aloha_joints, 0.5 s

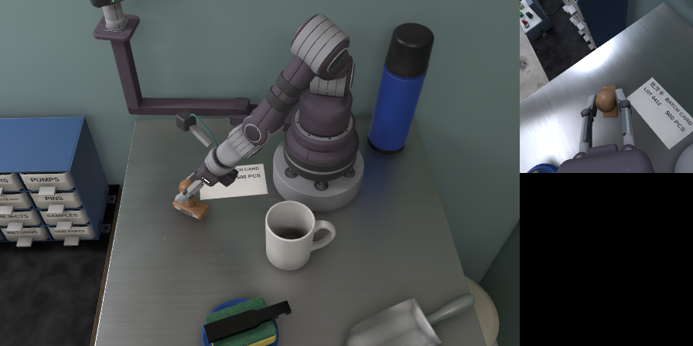R joints 1 36 -35 136 13 0 -110, 126 -216 76, -10 -57 -82, -99 17 0, 29. Camera 675 -1 788, -64 -11 -76, -16 99 0
[0.024, 0.631, -0.609, 2.382, 0.231, 0.007, -1.926, 0.32]

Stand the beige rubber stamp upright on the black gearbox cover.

[-0.265, 0.387, -0.547, 2.252, 0.383, 0.290, -2.112, 0.17]
